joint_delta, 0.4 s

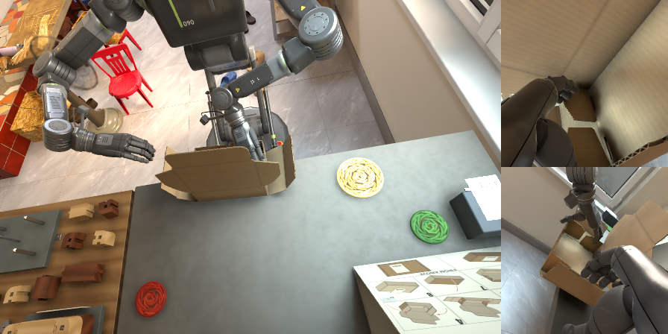R joints 54 63 -52 91 124 -69 -71, 445 -256 148, 3 29 -96, 10 95 30, 65, tips 15 7 124, 21 87 125, 4 87 125, -12 88 122, -28 89 109. L joints 87 22 -112 106 35 -88 88, 478 98 54, 8 36 -93, -100 5 -6, 96, tips 16 25 115, 21 -118 116, 4 -118 118, -12 -119 114, -28 -114 95. Torso joints 272. Base. Camera 920 167 802, -48 -11 -87, 10 98 -17

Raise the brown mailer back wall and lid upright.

R502498499498499499501501t500500500i500500500m500500500r500500500l500500500 L495504504482528525476499t500493504i500502501m500501500r500506504l500503502 B500500500
